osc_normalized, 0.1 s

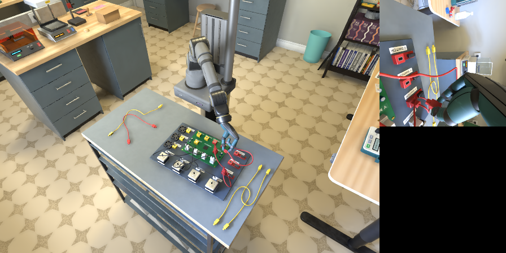R 471 479 976, 61 3 -79, -14 99 -7, 2, tips 13 29 104, 13 51 105, 6 38 53. Base. Camera 1003 756 1758, -51 -45 -73, -62 78 -5

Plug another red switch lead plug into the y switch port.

[0.002, 0.024, -0.068, 0.017, -0.001, -0.007, 1.00, 0.000, 0.000, 0.000, 0.000, 0.000, 0.000, 0.000, 0.000, 0.000, 0.000, 0.000, 0.000]
